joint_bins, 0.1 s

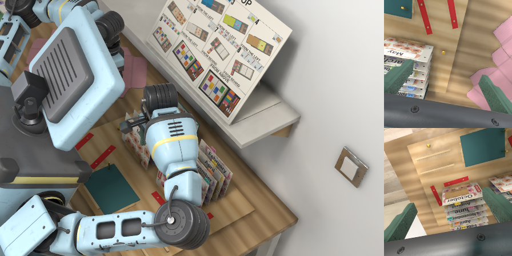R joints 158 43 -88 112 -55 103 -106, 394 -181 306, 0 0 -100, 0 100 0, 110. L joints 150 46 -94 109 114 -99 65, 454 207 240, 0 0 -100, 0 100 0, 110. Torso joints 338. Base. Camera -122 -943 1380, 44 54 -72, 83 -54 10

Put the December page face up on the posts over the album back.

128 128 128 128 128 128 128 255 128 128 128 128 128 128 128 255 128 130 123 129
